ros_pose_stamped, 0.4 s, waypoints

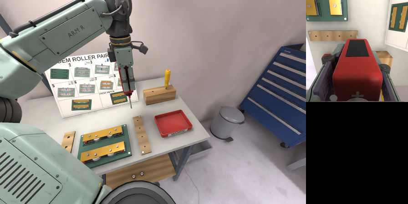R 643 -52 228, 2 0 -100, 100 -1 2, 42. Base. Head -18 43. Camera 236 -26 486, 70 -23 -68, -31 -95 0
pose: {position: {x: 0.6433, y: -0.0517, z: 0.2277}, orientation: {x: 0.711, y: 0.703, z: 0.005, w: 0.008}}
gripper: {position: 0.0415}
base: {forward: 0.0000, left: 0.0000, turn_left: 0.000}
head: {pan: -0.313, tilt: 0.742}

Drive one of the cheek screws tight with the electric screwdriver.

pose: {position: {x: 0.5854, y: 0.0236, z: 0.2167}, orientation: {x: 0.707, y: 0.707, z: -0.001, w: -0.002}}
gripper: {position: 0.0304}
base: {forward: 0.0001, left: 0.0004, turn_left: 0.001}
head: {pan: -0.310, tilt: 0.743}
